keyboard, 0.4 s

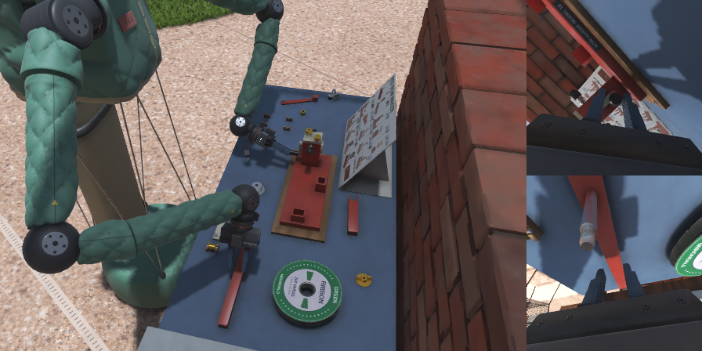R -76 1072 715, -11 87 -49, 98 0 -22, 31. L 94 1067 1222, 87 29 -41, 19 57 80, 30. Base. Camera 1131, 0 70 72, 100 0 0

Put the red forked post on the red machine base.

L> a34 r7 s2 k2 q2 j5
